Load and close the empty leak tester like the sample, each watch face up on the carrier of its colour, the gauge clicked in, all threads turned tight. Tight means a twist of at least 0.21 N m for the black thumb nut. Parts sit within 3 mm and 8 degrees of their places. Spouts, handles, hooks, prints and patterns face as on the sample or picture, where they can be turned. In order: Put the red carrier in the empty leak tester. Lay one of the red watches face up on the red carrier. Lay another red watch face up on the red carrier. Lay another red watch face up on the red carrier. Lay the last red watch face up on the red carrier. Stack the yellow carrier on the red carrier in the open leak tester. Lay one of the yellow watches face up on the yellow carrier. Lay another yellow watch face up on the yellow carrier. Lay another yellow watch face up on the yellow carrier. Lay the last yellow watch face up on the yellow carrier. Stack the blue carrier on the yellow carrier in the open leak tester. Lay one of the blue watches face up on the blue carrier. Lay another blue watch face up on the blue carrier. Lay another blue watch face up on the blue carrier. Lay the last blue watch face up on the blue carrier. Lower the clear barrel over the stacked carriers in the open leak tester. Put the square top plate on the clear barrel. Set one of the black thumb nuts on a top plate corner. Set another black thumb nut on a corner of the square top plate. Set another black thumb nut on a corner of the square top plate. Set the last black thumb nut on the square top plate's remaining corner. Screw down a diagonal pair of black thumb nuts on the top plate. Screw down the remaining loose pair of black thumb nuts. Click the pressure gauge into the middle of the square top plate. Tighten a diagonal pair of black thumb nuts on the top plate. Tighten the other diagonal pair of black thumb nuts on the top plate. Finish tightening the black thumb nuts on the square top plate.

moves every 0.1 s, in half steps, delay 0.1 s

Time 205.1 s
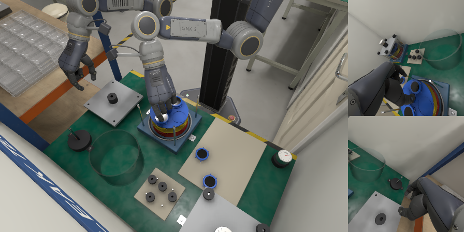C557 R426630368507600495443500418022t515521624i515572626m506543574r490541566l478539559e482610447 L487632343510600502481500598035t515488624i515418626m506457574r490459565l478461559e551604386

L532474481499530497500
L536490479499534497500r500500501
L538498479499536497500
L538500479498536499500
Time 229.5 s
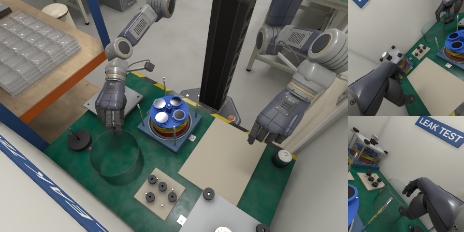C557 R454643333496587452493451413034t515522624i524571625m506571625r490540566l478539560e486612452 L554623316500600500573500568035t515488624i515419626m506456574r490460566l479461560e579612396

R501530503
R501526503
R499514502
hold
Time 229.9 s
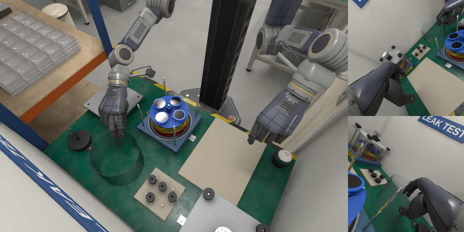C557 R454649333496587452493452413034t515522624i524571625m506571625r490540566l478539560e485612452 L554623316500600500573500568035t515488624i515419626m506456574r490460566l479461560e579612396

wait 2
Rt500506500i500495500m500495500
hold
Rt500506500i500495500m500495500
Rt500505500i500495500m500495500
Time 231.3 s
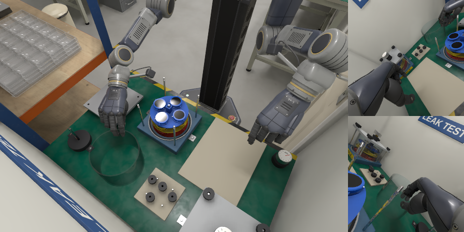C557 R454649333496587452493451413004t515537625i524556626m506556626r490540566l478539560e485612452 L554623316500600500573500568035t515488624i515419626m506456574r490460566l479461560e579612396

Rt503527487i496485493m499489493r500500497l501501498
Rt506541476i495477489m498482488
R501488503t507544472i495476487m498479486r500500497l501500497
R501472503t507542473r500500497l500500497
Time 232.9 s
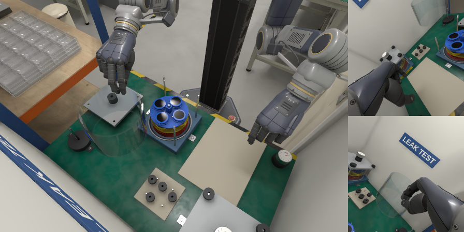C557 R466604341486588454475452416000t514540623i522553625m507555625r490542556l478542551e491612451 L554623316500600500573500568035t515488624i515419626m506456574r490460566l479461560e579613396

R589496561500522500500
R589500561500520500500
R589502561500520500500
R591502560500518500500
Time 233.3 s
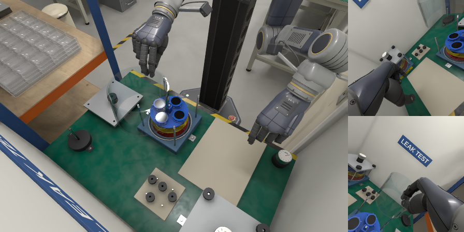C557 R485603355479587457461452422000t514540623i522553625m507555625r490543556l478542551e493613462 L554623316500600500573500568035t515488624i515419626m506456574r490460566l479461560e579612396

R588504559500518500500m497477485
R581514555500518500500
R560532542502512501500
R530550520
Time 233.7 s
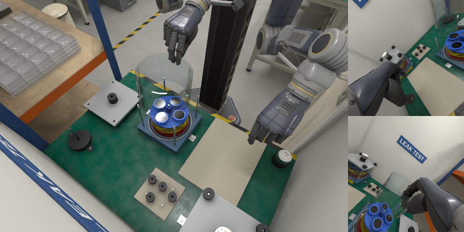C557 R502604366473587459451451428000t514540623i522553625m507555625r490543556l478542551e493614464 L554623316500600500573500568035t515488624i515419626m506456574r490460566l479461560e579612396

R508560508
R500556504499500502500
R500542504
R501522503
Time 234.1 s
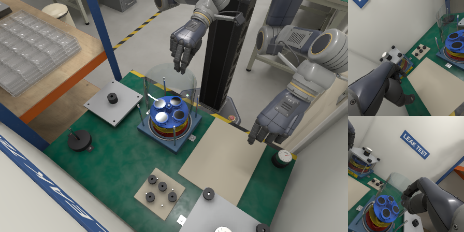C557 R504616368472588460450452428000t514540623i522553625m507555625r490543556l478542551e491614468 L554623316500600500573500568035t515488624i515419626m506456574r490460566l479461560e579612396

hold
R501498503
hold
Rt509541474m497477484
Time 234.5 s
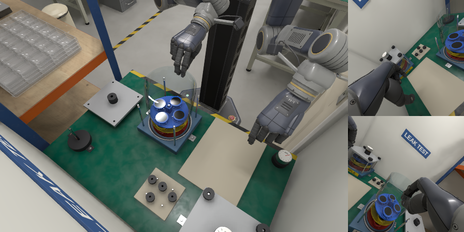C557 R504618368472588460450452428000t514540623i522553625m507555625r490543556l478542551e491614470 L554623316500600500573500568035t515488624i515419626m506456574r490460566l479461560e579612396

hold
R496502505499500497500
R489512506501500492500
R489524506502500490500
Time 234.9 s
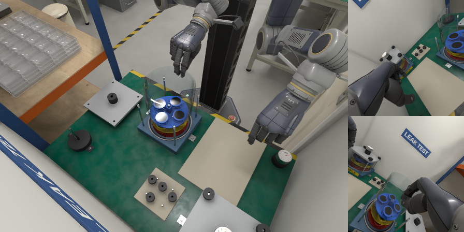C557 R504619368474588461449453428000t514540623i522553625m507554625r490543556l478542551e490614470 L554623316500600500573500568035t515488624i515419626m506456574r490460566l479461560e579612396

R493536506
R498544504
R501548503
R501548503
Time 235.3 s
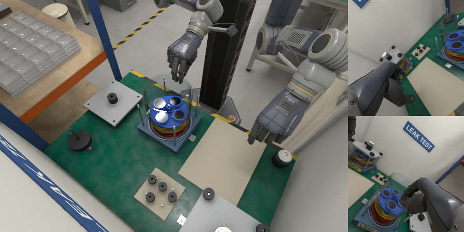C557 R503628368477590462448456427000t514540623i522553625m507554625r490543556l478542551e489613473 L554623316500600500573500568035t515488624i515419626m506456574r490460566l479461560e579612396

R500546504
R500540504
R501532503
R501522503
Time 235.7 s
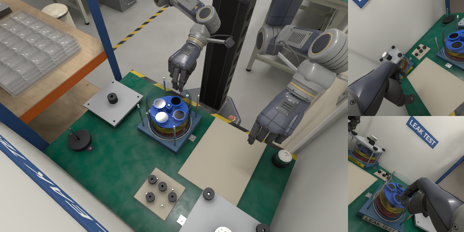C557 R503638369477590462448456427000t514540623i522553625m507554625r490543556l478542551e488613476 L554623316500600500573500568035t515488624i515419626m506456574r490460566l479461560e579612396

R500514504
R500506504
Ri496479489m498476483
hold
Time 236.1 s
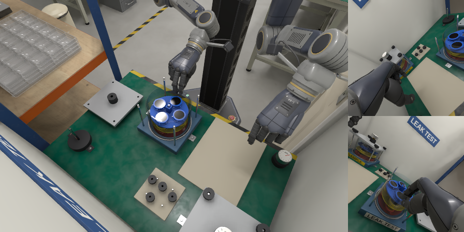C557 R503641369477590462448456427000t514540623i522553625m507554625r490543556l478542551e488613476 L554623316500600500573500568035t515488624i515419626m506456574r490460566l479461560e579612396

hold
R499500502t507536480i496483492m499480487
R497502501t505529486i497487494m499484490r500500499
R495500502t504521491i498491496m499487492
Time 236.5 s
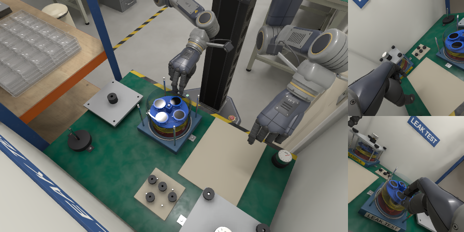C557 R503642369477590462448456427000t515540624i524553625m506554625r490543556l478542551e488613476 L554623316500600500573500568035t515488624i515419626m506456574r490460566l479461560e579612396

R494500504t503514495i498495498m499490494
R497500501t503510497i499496499m500492496
R501500498t503509497i499497499m502494497
R505500498t503507498m500495498
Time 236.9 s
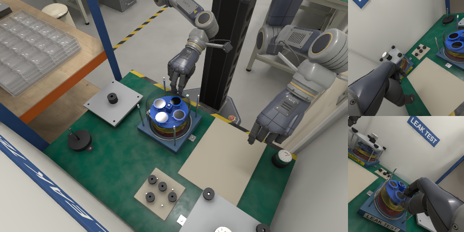C557 R502641368477590462448456427001t515538624i524554626m506555625r490543555l478542550e488613476 L554623316500600500573500568035t515488624i515419626m506456574r490460566l479461560e579612396

R507500499t502506498i499497499r500500501
R507500503m500496498l500500501
R505498509t502505499i499498499r500499502
R499498513m500497498l501499502
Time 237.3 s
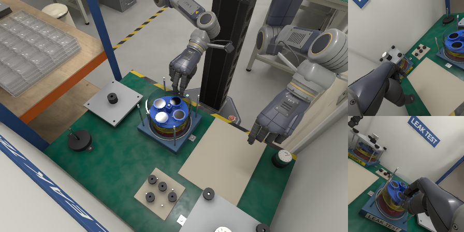C557 R504642368477589462448455427001t515538624i524554626m506555625r490543556l478542551e488613475 L554623316500600500573500568035t515488624i515419626m506456574r490460566l479461560e579612396

R493498510r500499502
R495498502t502504499l501499502
R499498497r500500502
Rt501504499
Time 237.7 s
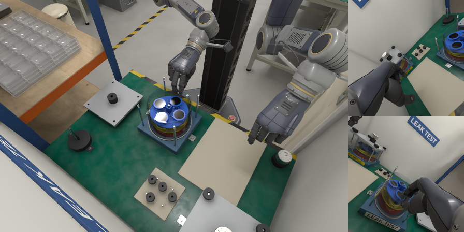C557 R503642369477589462448455427002t515538624i524555626m506556625r490542559l479541553e488613476 L554623316500600500573500568035t515488624i515419626m506456574r490460566l479461560e579612396

Rl500500501
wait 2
R499498502t501502499i500499499m500498499
Rt500501500i500499500m500499500
Rt500499500i500502500m500502500
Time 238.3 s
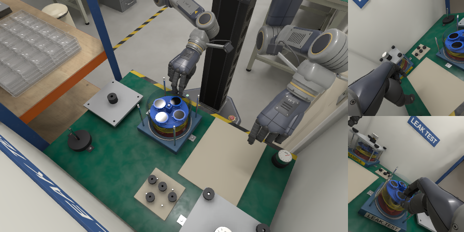C557 R503642368477589462448455427002t515538624i524555625m506556625r490542560l479540554e488613476 L554623316500600500573500568035t515488624i515419626m506456574r490460566l479461560e579612396

Rt500497500i500503500m500503500
Rt500496500i500505500m500504500
Rt500493500i500509500m500508500r500499501l500499501
Rt500488500i500514500m500512500r500498503l500500502
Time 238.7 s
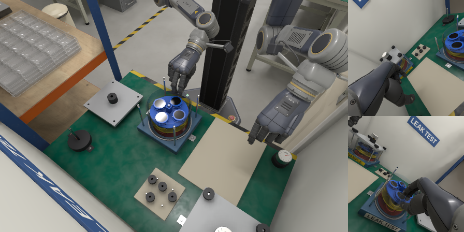C557 R503642368477589462448455427009t514534625i524558625m506559625r490542560l479540554e488613476 L554623316500600500573500568035t515488624i515419626m506456574r490460566l479461560e579612396

Ri500511500r500499505l500500503
hold
Rr500500502l500500502
Rr500500502
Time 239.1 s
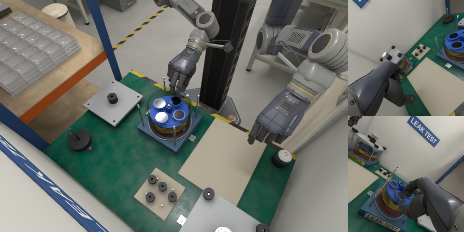C557 R503642368477589462448455427032t514523625i524571625m506571625r490540564l478540557e488613476 L554623316500600500573500568035t515488624i515419626m506456574r490460566l479461560e579612396

hold
Rl500499501
Rt501500500l501499501
Rl501499501
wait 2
R501484503t500492500i500508500m500508500
R501466503t500491500i500509500m500509500
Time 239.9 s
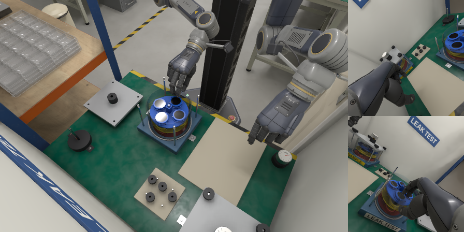C557 R503641368477589462448455427034t515522625i524572625m506571626r490540566l479539559e488613476 L554623316500600500573500568035t515488624i515419626m506456574r490460566l479461560e579612396

R499442502
R494428504
R471434507505500498500
R443450510509500495500
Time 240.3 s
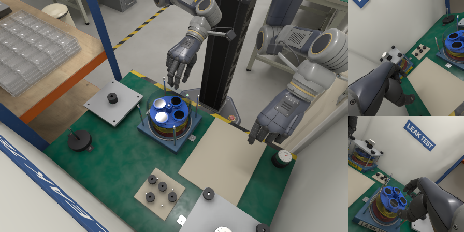C557 R502629369477590462448456427051t515514625i524580625m506580626r490540566l479539559e489613475 L554623316500600500573500568035t515488624i515419626m506456574r490460566l479461560e579612396

R419472510512500492500
R405490513513500490500
R400496515512500492500
R400500515514500493500
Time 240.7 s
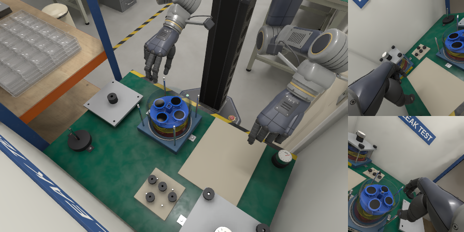C557 R484624371483594471445466423051t515514625i524580625m506580626r490540566l479539559e490613478 L554623316500600500573500568035t515488624i515419626m506456574r490460566l479461560e579612396

R400502513515500491500
R402506514515500491500
R407522513515500491500
R412540511515500491500
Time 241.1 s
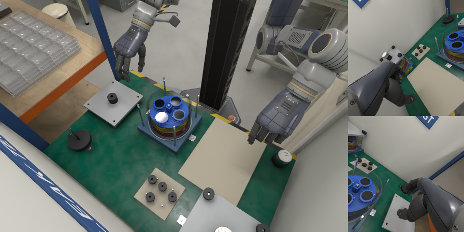C557 R462625374489598482443479420051t515514625i524580625m506580626r490540566l479539559e493613476 L554623316500600500573500568035t515488624i515419626m506456574r490460566l479461560e579612396

R422558509515500491500
R432570509515500491500
R439574510514500493500
R444572508514500493500
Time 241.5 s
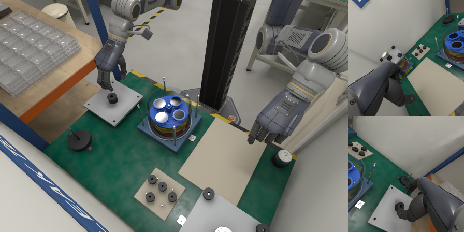C557 R445639376497600493443492418051t515514625i524580625m506580626r490540566l479539559e494614469 L554623316500600500573500568035t515488624i515419626m506456574r490460566l479461560e579612396

R458560506509500495500
R474546504505500498500
R489526504
R498510504
